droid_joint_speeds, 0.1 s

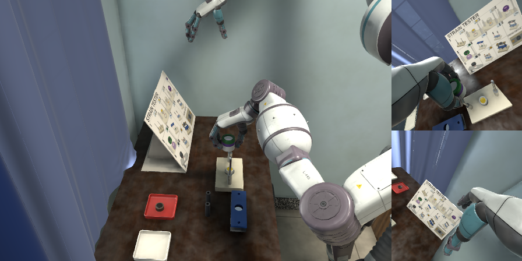R joints -4 146 -36 109 33 17 101, 529 -626 469, 0 0 -100, 100 0 0, 119, tips 21 -14 152, 30 130 154, 6 130 155. L joints 65 9 -83 108 21 -92 75, 525 -237 206, 2 -1 -100, -97 25 -2, 40, tips 21 -28 153, 34 -89 155, 9 -88 154. Torso joints 560. Base. Camera 786 710 976, -12 -80 -59, -99 16 -2

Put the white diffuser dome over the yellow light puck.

[-0.02, 0.00, 0.01, 0.00, 0.00, -0.01, 0.01, 0.00, 0.000, 0.000, 0.000, 0.000, 0.000, 0.000, 0.000, 0.000, 0.000, -0.12, -0.24, -0.14, -0.20, -0.17, 0.01, 0.11, 0.79, 0.000, 0.000, 0.000, 0.000, 0.000, 0.000, 0.000, 0.000, 0.000, 0.002, 0.000, 0.000, 0.00]
